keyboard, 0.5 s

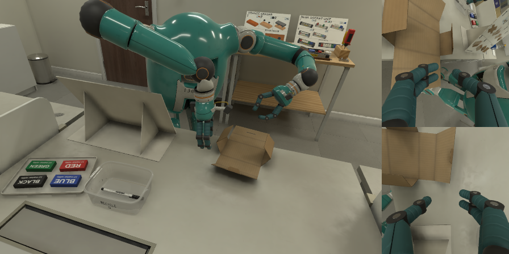R 73 450 608, 15 99 -4, -28 1 -96, 54, tips 0 -36 146, 12 35 147, -12 34 146. L 305 468 830, -77 61 -19, -63 -68 37, 26, tips 0 22 146, 12 -21 146, -12 -21 146. Base. Camera 1345, 2 56 83, 100 -4 0

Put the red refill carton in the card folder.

R> a62 r3 s10 e20
